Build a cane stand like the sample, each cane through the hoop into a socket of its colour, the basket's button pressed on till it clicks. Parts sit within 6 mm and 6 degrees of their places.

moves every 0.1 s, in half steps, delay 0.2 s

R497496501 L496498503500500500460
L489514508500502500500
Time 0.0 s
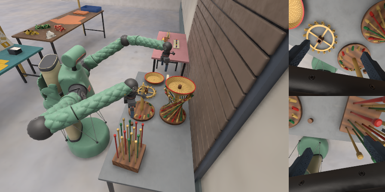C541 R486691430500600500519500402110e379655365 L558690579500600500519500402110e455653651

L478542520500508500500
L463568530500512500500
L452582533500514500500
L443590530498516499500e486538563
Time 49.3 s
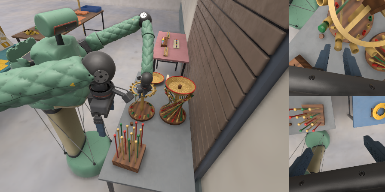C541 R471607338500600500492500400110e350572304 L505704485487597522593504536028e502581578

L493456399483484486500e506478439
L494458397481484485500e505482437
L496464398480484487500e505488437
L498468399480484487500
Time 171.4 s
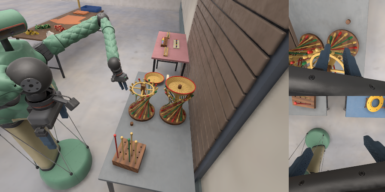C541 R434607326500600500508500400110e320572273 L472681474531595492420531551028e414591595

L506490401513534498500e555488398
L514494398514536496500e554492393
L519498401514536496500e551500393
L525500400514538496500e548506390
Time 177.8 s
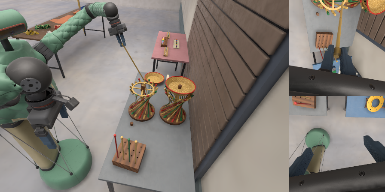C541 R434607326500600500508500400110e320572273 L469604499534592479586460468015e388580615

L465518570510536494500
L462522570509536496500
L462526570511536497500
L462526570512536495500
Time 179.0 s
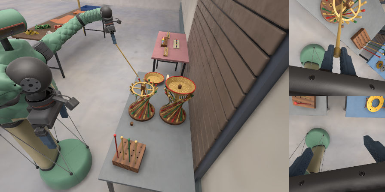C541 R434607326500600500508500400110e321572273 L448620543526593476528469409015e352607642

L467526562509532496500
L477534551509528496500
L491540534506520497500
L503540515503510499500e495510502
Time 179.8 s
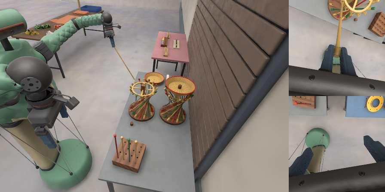C541 R434607327500600500508500400110e321572273 L442635561522595477497477403015e335618648

L496496500
hold
hold
hold
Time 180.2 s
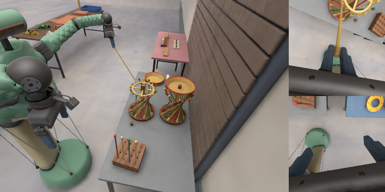C541 R434607326500600500508500400110e321572273 L442635560523595477496477403015e335618648

L498498499
hold
hold
hold
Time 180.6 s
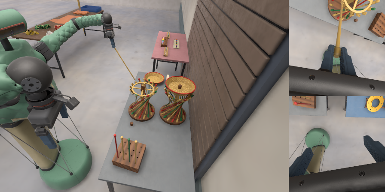C541 R434607326500600500508500400110e321572273 L442635560523595477497477403015e335618648

L495506493
L497518485503498499500
L504526484
L514532487
L530550487
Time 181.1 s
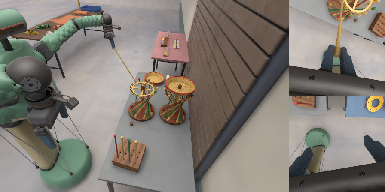C541 R434607326500600500508500400110e321572273 L442637559523595478497478402015e336618648

L543566484
L552578480e551504489
L554582479e555500487
L556582480
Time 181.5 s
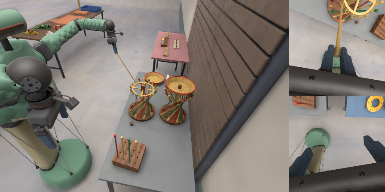C541 R434607326500600500508500400110e321572273 L448648555523595479497479402015e341619647

L556584480
L554584479
L554586479
L556584480e567514477
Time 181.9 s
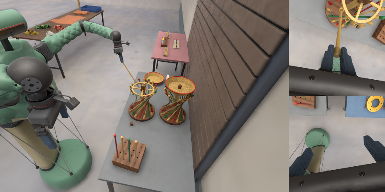C541 R434607326500600500508500400110e321572273 L461666551523595479497479402015e352621644

L556586480e569514474
L553580481
L551578482
L540558485
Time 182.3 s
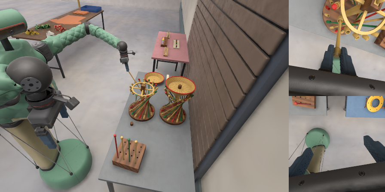C541 R434607326500600500508500400110e320572273 L474685546523595478497479402015e365624640

L528544490
L514520496
L503504499
hold
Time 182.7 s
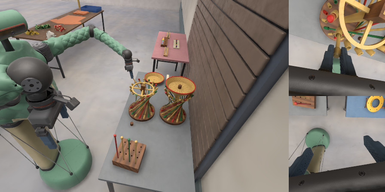C541 R434607326500600500508500400110e320573273 L483700542523595479497479402015e375629635

hold
hold
hold
L503506499501500498500
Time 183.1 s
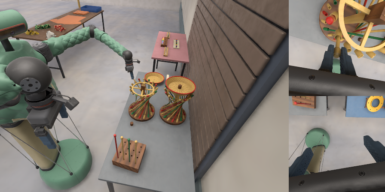C541 R434607326500600500508500400110e320573273 L484701542523595479497479402015e375629635

L507514499
L511520497
L514524496
L514522496
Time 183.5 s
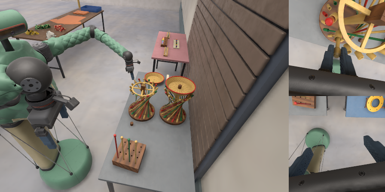C541 R434607326500600500508500400110e320572273 L485702542523595479497479402014e377630634

L511516497500498500513
L505508498e519502490
Le514500491
hold
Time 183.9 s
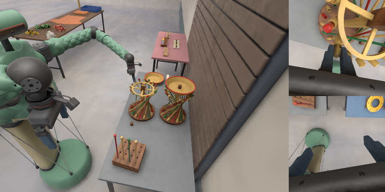C541 R434607326500600500508500400110e320573273 L488707541523595479498479402015e380632633

L494496503
L485476503
L475460500
L479456475501500503500
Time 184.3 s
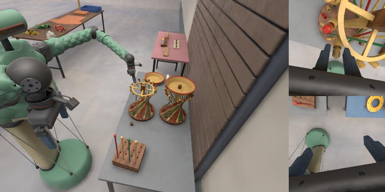C541 R434607326500600500508500400110e320572273 L488708541523595479498479402028e380631632

L490458447501498507500e544478474
L500462420501498510500e568478459
L504462404501496510500e581480446
L505462398501496510500e585480439
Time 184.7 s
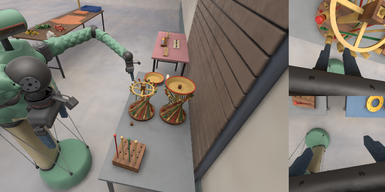C541 R433607326500600500508500400110e320572273 L485700535521596480499479402028e382628632

L503462397501496510500e586480433
L503460402501496510500e579476434
L501458401501498510500e581476426
L501460402503498511500e578480424
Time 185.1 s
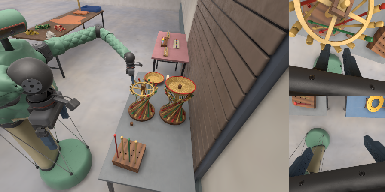C541 R434607326499600500508500400110e320572273 L486692514514597482503481402028e397623620

L504460400501496510500e576478418
L505462398501496512500
L505464398501496512500
L502468396501496510500
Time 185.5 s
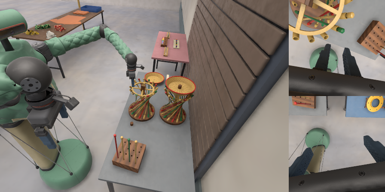C541 R434607326500600500508500400110e320572273 L487684492507598484507484402028e412616605

L501472398503496511500e564482403
L500476395503496511500
L499480397501496510500
L498486394501496510500
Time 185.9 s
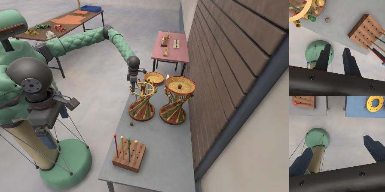C541 R434607326500600500508500400110e320572273 L488678469499599486512486402028e426612587

L499492397501496510500e550504395
L496498393501496510500e547504389
L497502396501496510500e542512389
L495506392501496512500e540516380
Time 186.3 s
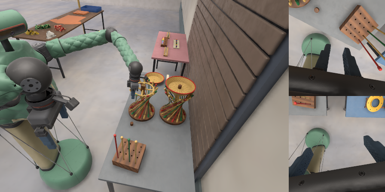C541 R434607326500600500508500400110e320572273 L488675446491599488516489402028e436611566

L495506392501496512500e534520382
L494510394501496510500e530522377
L494510397501496510500
L495508395501496510500
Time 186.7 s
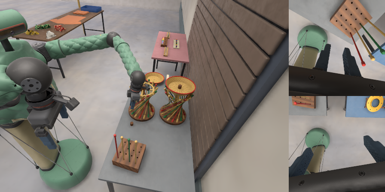C541 R434607326500600500508500400110e320572273 L487676422483598489519493402028e443612543

L496506398501496510500
L495508395501496510500
L493512399501496510500
L493522408502496508500
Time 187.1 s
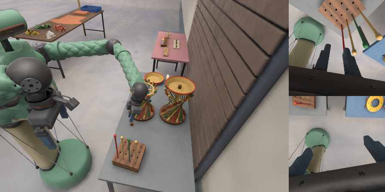C541 R434607326500600500508500400110e320571273 L487679399475596491523496403028e447616520

L496530427502498505500
L495536454500498504500
L497532480
L498518499
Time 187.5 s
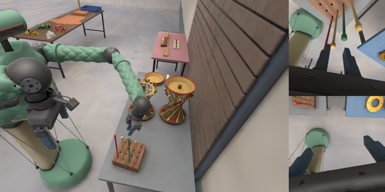C541 R434607326500600500508500400110e320571274 L486684379469595492525500403028e446622498

Le496504473
hold
hold
L496518500
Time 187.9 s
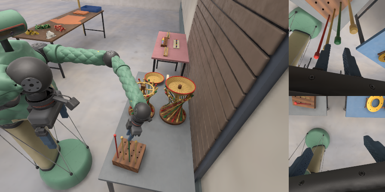C541 R434607326500600500508500400110e320571274 L486689376468594491526500403028e446625494

L496542500
L496546503
L498534504
L496516503
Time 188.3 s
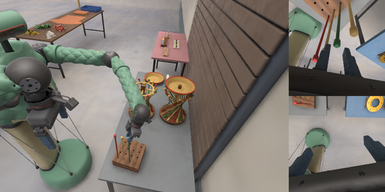C541 R434607326500600500508500400110e320572274 L486694376468594491526500403028e446627494

hold
L496496503
L496498503500500500480
hold
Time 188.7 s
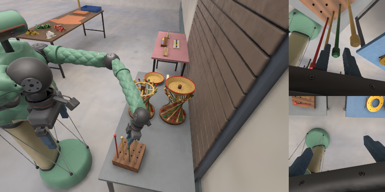C541 R434607326500600500508500400110e320572274 L486699376468594491526500403028e446630494

hold
L498496504
hold
hold
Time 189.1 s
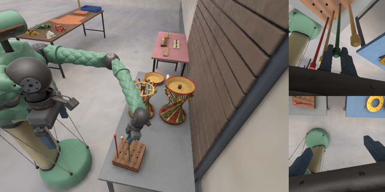C541 R434607326500600500508500400110e320572274 L486699376468594491526500403015e446630494

L496492503
L496466503
L497436501
L499412502
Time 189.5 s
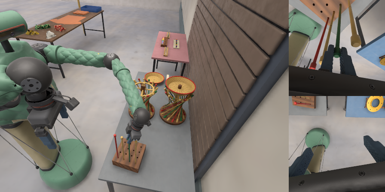C541 R434607326500600500508500400110e320572274 L486699376468594492526500403015e446630494

L497396505
L493394521499502497500e496448500
L486394538501502494500e495442522
L478406561502502492500e496442546
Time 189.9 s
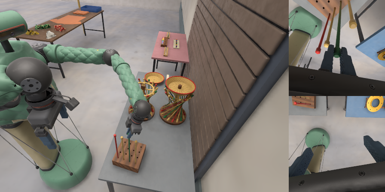C541 R434607326500600500508500400110e320572274 L486682376468594491526500403015e446621495

L472420581501504489500
L471430587501504489500
L468432588502504488500
L468432588502506488500
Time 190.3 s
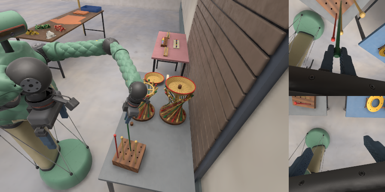C541 R434607326500600500508500400110e320572274 L482662388474596493524499403015e445606509

L468430588502506488500
L468430588502504488500e479456573
L468430588502504488500e475452568
L468430589502504488500e471456571
